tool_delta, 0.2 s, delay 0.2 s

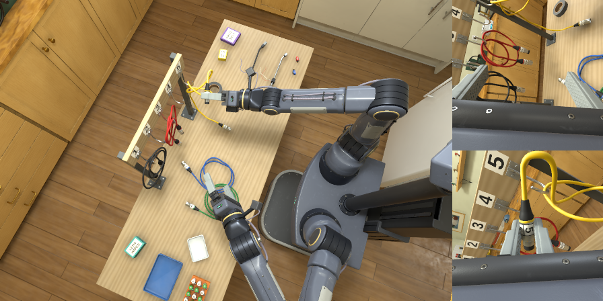R -72 837 435, -96 21 20, 28 85 45, 17. L -33 887 146, -36 39 85, 50 85 -18, 110. Base. Camera 1222, -1 96 28, 100 1 0

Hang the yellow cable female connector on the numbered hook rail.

R517518477499504558483 L500500500
